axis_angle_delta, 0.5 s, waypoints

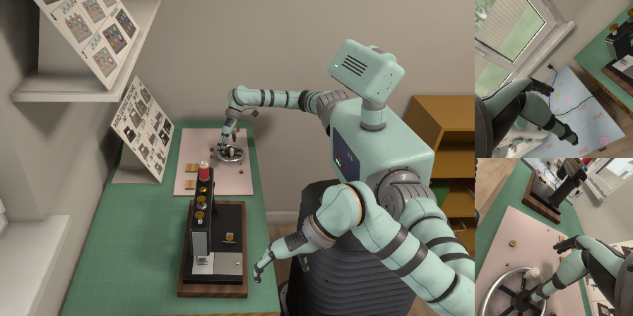R 386 -445 93, 1 1 -100, 66 75 1, 81, tips 12 -11 103, 20 89 104, 5 89 105. L 413 362 343, 0 0 -100, -100 0 0, 81, tips 13 10 103, 18 -89 104, 3 -90 105. Base. Camera 604 809 966, -16 -79 -59, -98 18 3

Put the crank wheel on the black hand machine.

right position: -1.0 -2.6 -4.0; rotation: -0.17 0.16 0.97 3.7; thumb: 0.0 0.0 0.0; index: 0.0 0.0 0.0; middle: 0.0 0.0 0.0
left position: 0.0 0.0 0.0
base: 0.0 0.0 0.0
